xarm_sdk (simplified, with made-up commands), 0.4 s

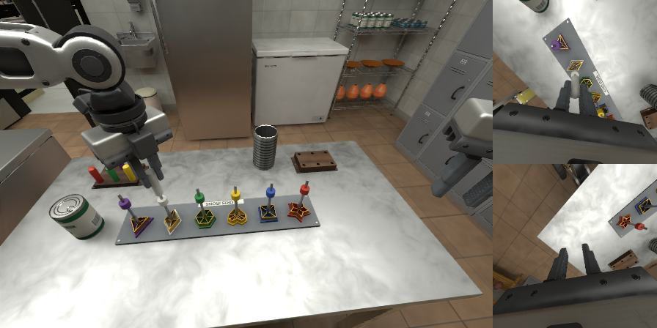R 317 -286 231, 0 0 -100, 39 92 0, 28. L 374 200 174, 0 0 -100, 80 -60 0, 16. Base. Head 3 43. Camera 123 4 452, 73 4 -68, 5 -100 0
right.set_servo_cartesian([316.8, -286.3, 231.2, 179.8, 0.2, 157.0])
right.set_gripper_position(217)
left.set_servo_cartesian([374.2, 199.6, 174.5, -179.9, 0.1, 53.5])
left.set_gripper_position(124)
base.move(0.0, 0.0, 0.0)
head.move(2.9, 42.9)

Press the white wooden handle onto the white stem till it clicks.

right.set_servo_cartesian([316.8, -286.2, 231.2, 179.8, 0.2, 157.0])
left.set_servo_cartesian([374.3, 199.6, 157.2, -179.9, 0.1, 53.5])
left.set_gripper_position(0)
